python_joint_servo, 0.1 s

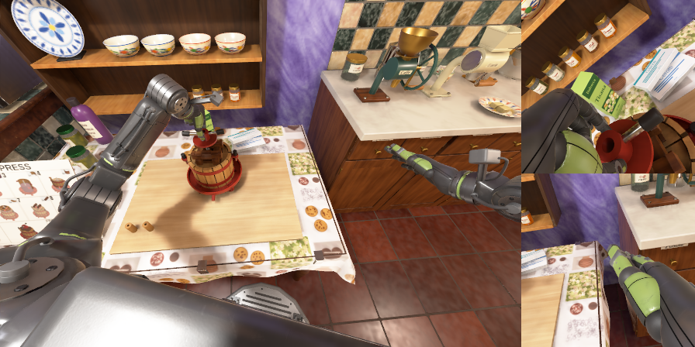R joints 67 83 -76 120 -99 30 -121, 460 -241 285, 7 67 -74, 99 -10 1, 28, tips 55 104 74, 26 141 100, 5 154 102, -18 145 97, -40 123 85. L joints 44 44 -25 105 34 -96 42, 543 319 271, 1 -1 -100, -96 -29 -1, 17, tips 15 -25 124, 14 -68 125, 7 -45 63, -10 -43 56, -22 -42 51. Torso joints 446. Base. Camera 97 16 674, 61 14 -78, 22 -98 0
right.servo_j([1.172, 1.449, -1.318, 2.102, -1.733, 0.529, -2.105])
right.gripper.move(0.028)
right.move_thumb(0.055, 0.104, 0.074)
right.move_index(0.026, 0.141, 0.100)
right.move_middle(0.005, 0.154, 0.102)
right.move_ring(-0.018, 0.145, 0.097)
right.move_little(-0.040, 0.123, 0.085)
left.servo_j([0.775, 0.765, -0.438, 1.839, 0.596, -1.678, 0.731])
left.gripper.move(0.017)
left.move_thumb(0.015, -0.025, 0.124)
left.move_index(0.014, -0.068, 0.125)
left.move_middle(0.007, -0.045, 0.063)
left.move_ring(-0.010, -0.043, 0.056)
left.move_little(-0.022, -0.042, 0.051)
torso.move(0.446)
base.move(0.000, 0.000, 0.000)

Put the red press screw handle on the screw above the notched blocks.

right.move_index(0.026, 0.144, 0.096)
right.move_ring(-0.018, 0.144, 0.098)
left.servo_j([0.757, 0.769, -0.437, 1.842, 0.587, -1.660, 0.734])
left.gripper.move(0.001)
left.move_thumb(0.017, -0.049, 0.116)
left.move_index(0.019, -0.045, 0.117)
left.move_ring(-0.011, -0.044, 0.055)
